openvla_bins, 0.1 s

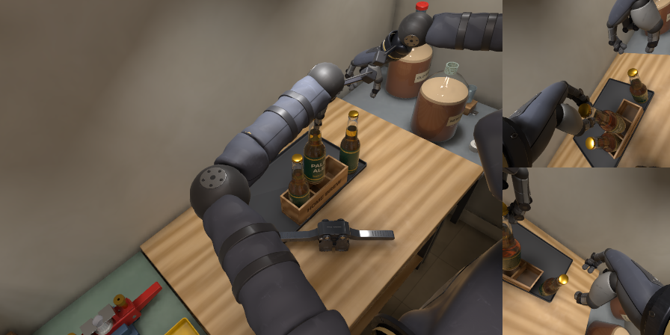R 306 -216 984, 13 66 74, -67 -49 56, 49, tips 15 15 124, 23 78 125, 6 78 125, -10 40 66, -21 39 60. L 159 -119 909, 13 64 75, 23 72 -65, 19, tips 15 -29 124, 23 -63 126, 7 -61 125, -10 -42 56, -22 -42 51. Camera 944, -13 -66 -74

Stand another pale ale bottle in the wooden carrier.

128 128 128 128 128 128 130 128 128 128 128 128 128 128 128 128 128 128 128 128 128 128 128 129 129 128 128 128 10 128 128 128 128 128 128 128 128 128 128 128 128 128 128 128
